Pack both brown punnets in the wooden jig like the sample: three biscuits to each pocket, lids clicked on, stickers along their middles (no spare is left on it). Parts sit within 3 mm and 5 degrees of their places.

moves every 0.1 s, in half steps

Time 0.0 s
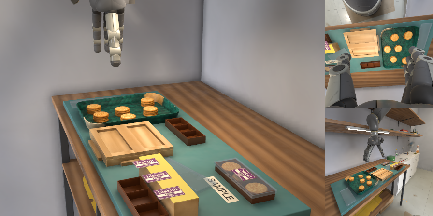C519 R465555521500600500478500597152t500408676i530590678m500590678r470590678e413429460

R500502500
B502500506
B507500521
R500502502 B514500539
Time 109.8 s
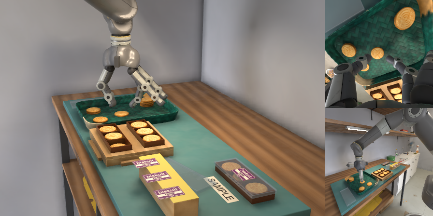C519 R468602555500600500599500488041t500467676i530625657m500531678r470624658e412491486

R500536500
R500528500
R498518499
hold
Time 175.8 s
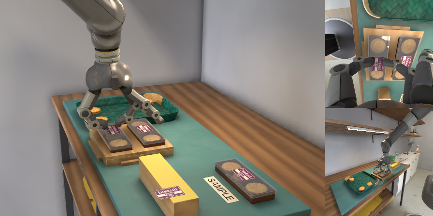C519 R467599497501600507593496537020t500476658i530617664m500519660r470619661e400472450

R500516500
R500514500
R500508500
R500504500
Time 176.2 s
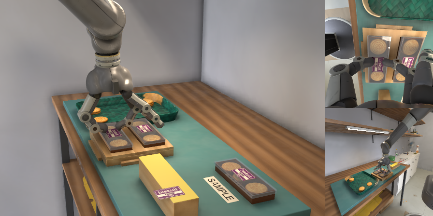C519 R467602497501600507593497537020t500476658i530617664m500519660r470619661e401472451

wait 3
Ri500503497r500501500
Rt500498500m500503500r500502499
Rt500496500m500507500r500504497
Rt500495500i500505496m500508500r500504497
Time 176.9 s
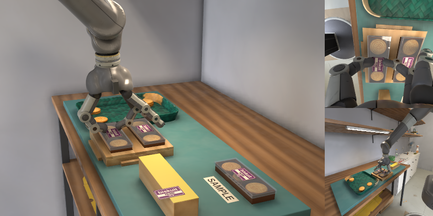C519 R467602497501600507593497537021t500476657i530615665m500520660r470622659e401472451

Rt500494500i500506495m500509500
Rt500494501m500509501
Rt500497501i500505496m500503501
Rt500499500
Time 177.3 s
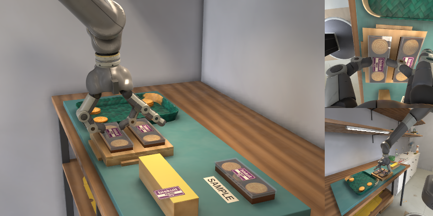C519 R467602497501600507593497537034t500471658i530617664m500528660r470625657e401472451

R501498498i500505496m500499500
R504490500i500505495m500499500
R519488497497500497500i500504496
R537494495492500494500i500504496
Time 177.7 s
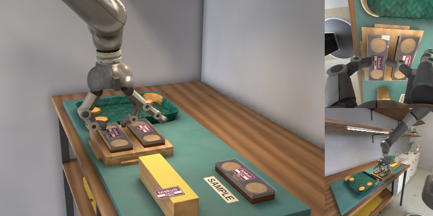C519 R469600497502600506593496537034t500470657i530621661m500528660r470625657e401472451

R537504495491500496500i500503497
R521508496495500498500
R503508497
R498510499i500503497
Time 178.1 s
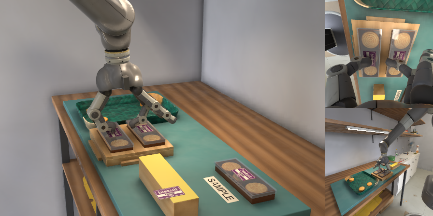C519 R474600496504600502593496537034t500470657i530619662m500527660r470625657e404474453

R499512502
R500512500i500503497
R500508500i500506494
Rt500500501
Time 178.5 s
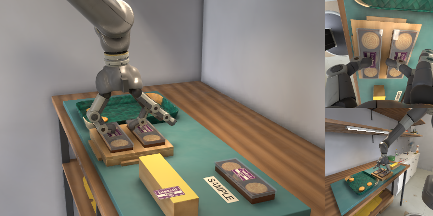C519 R474602496504600502593495537034t500471657i530618663m500527660r470625657e404474453

R500500500
R500488500t500500502
R496474498
R491466496
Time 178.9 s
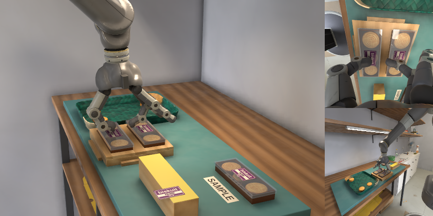C519 R474599496504600502593495537034t500470658i530619662m500527660r470625657e402473452

R481470489499500502500t500501500
R470480484497500507500
R472490485496500509500
hold
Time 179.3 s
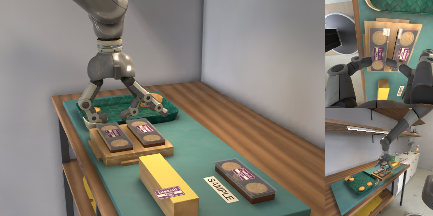C519 R468593493501600500593499537033t500471658i530619662m500527660r470625657e397471450

hold
R500502500
hold
hold
hold
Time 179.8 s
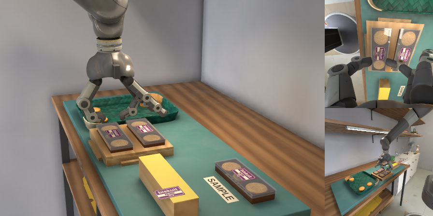C519 R468593493500600500593500537033t500471658i530619662m500527660r470625657e397471450

Rt500497502m500502502
Rt500484513m500515512
Rt500465519m500538519
Rt500447515m500548515
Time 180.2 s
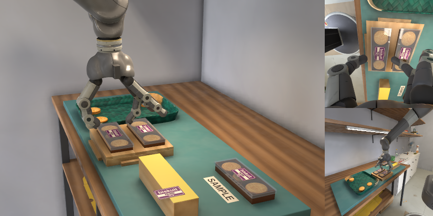C519 R468593493500600500593500537083t500448675i530619662m500554677r470625657e397471450

Rt500453506m500541506
Rt500470499m500527499
Rt500486497
hold
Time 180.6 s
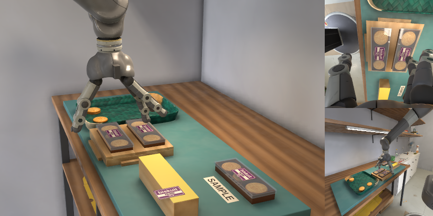C519 R468593493500600500593500537152t500409677i530619662m500589679r470625657e397471450

hold
Rt500507500m500492500
R500504500t500511500m500488500
Rt500510499m500490499
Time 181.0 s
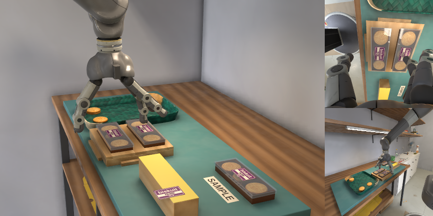C519 R468594493500600500593500537140t500417677i530619662m500580679r470625657e398471450

Rt500509499m500491499
Rt500507499m500490499
Rt500507500m500489500
Rt500507500m500488500
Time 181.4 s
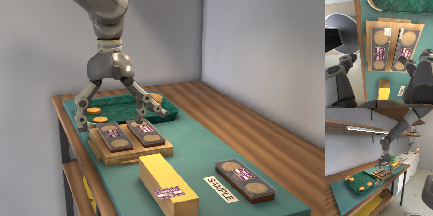C519 R468594493500600500593500537119t500425676i530619662m500568678r470625657e398471450

Rt500507500m500488500
Rt500507500m500488500
Rt500508499m500488500
Rt500508499m500488500
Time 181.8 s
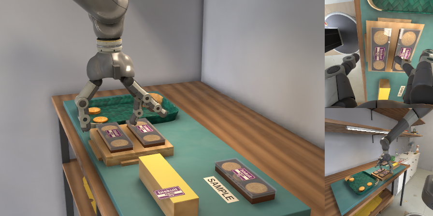C519 R468594493500600500593500537096t500434676i530619662m500553678r470625657e398471450

Rt500509500m500488500
Rt500509500m500490500
Rt500510500m500495500
Rt500510500m500497500
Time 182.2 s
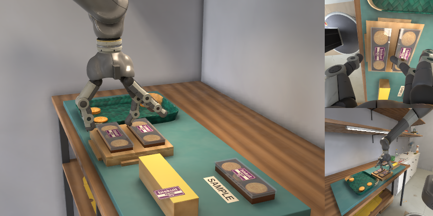C519 R468594493500600500593500537075t500444676i530619662m500542678r470625657e398471450

Rt500510500m500498500
Rt500512500
Rt500502500i500505495m500494499r500499501
Rt500507499i500503498m500485497r500497503
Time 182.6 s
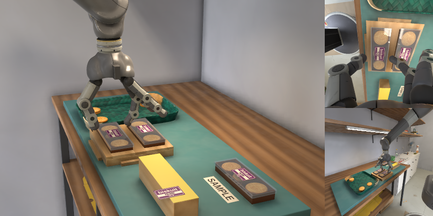C519 R468594493500600500593500537063t500453676i530619662m500540678r470625657e398471450

Rt500502500i500506495m500499500r500499500
Rt500504500i500505496m500505501r500501499
R500504500i500504497
hold
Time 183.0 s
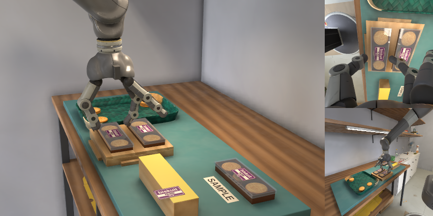C519 R468594493500600500593500537059t500457676i530624658m500539678r470625657e398471450

R500506500m500502500
hold
R500504500
R502504501
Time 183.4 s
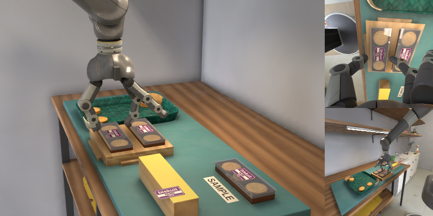C519 R468594493500600500593500537060t500457676i530624658m500540678r470625657e398471450

R502506501
hold
R500504500
R500504500
hold
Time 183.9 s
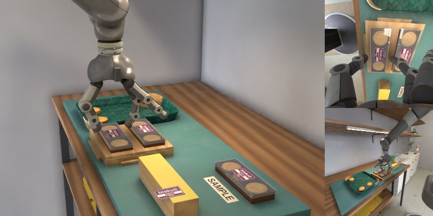C519 R468595493500600500593500537060t500457676i530624658m500540678r470625657e399472450

R500504500
R500504500
R500504500
R500504500
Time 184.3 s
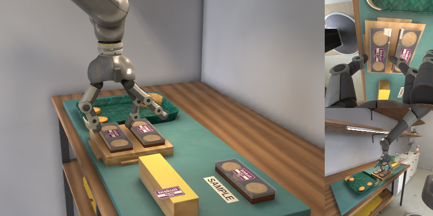C519 R468595493500600500593500537060t500457676i530624658m500540678r470625657e399472450

R500504500
hold
R500504500
hold
R500506500
R500514500
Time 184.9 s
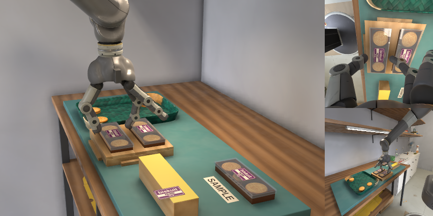C519 R468596493500600500593500537060t500457676i530624658m500540678r470625657e399472451

R500518500
R500518500
R500512500
R500506500
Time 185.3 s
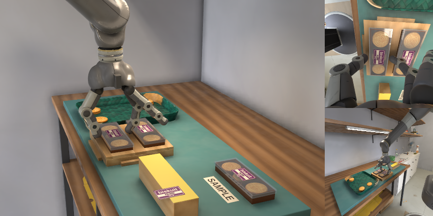C519 R468599493500600500593500537060t500457676i530624658m500540678r470625657e401472451

hold
hold
R500502500
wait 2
Rt500505500m500495500
hold
Rt500505500m500495500
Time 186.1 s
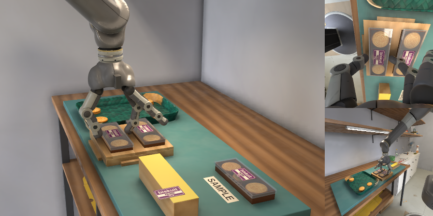C519 R468599493500600500593500537054t500460676i530624658m500538678r470625657e401472451

Rt500501500m500499500
Rt500501500i500499501m500497500r500497503
Rt500502499i500498502m500496499r500496504
Ri500497503
Rr500497502
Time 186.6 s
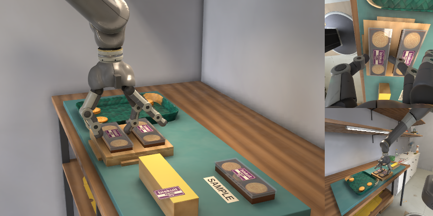C519 R468599493500600500593500537052t500461676i530621660m500536678r470621660e401472451

Rt500502500i500498502r500498502
Rr500498502
Rr500496503
Rr500499501
R499502502
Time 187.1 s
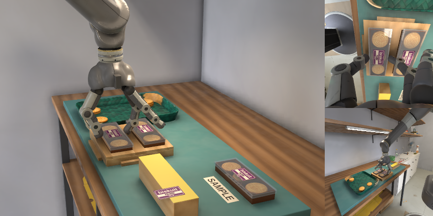C519 R468599493500600500593500537052t500461676i530619662m500536678r470616664e401472451

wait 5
Rt500501500m500499500
Rt500501500i500501500m500499500
Rt500498500m500502500
Rt500497500m500503500
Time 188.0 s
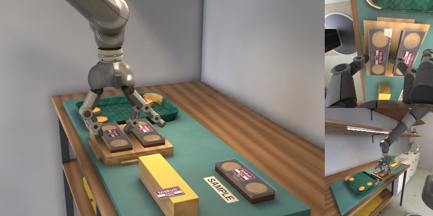C519 R468599494500600500593500537054t500460676i530619662m500537678r470619662e401472451

Rt500497500
hold
Ri500502498m500501500r500503498
Ri500504497m500501500r500504496
R500494500i500504496r500505496
R500480500i500503497m500501500r500505496
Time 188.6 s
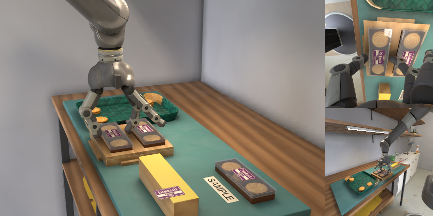C519 R468599494500600500593500537059t500458676i530622660m500540678r470620662e400472451

R514474504i500502498
R534480511499502502500
R557492519i500501499
R575500527
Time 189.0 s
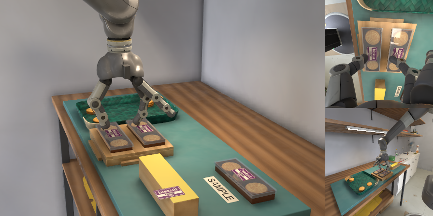C519 R473594496500600500593501536059t500458676i530624657m500540678r470624658e404474453

R572508526
R557516519
R534522511
R514528504
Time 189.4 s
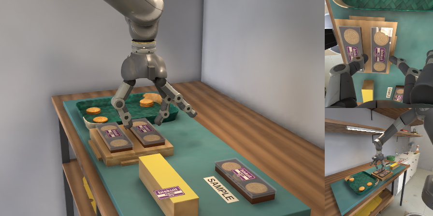C519 R488597501499600499593502536059t500458676i530624657m500540678r470624657e415480458

R500524500
hold
R500502500
hold
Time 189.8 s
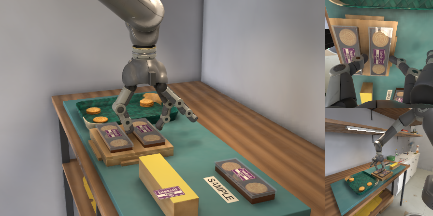C519 R488599501499600500593501536059t500458676i530624657m500540678r470624657e416480458

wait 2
Rt500504500m500496500
Rt500505500m500495500
Rt500505500
Rt500501500m500499500
